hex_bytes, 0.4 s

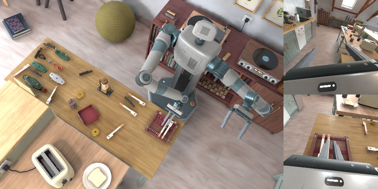R 332 1864 599, -47 59 -66, -82 0 58, 17. L 687 1496 448, -51 32 -80, -85 -35 40, 128. Base. Camera 1945, 8 91 41, 100 -8 0

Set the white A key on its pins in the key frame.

869A8D8245517CB9F6B11800800800800800800000800800800
